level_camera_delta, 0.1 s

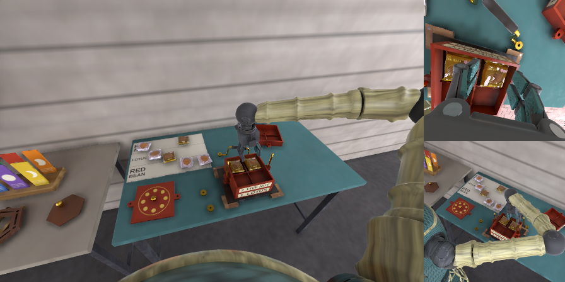R 179 553 540, 20 98 5, 95 -20 22, 66. Base. Head -10 41. Camera 694, 0 66 75, 100 0 0

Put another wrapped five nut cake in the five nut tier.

R456495528497501514500 E501500
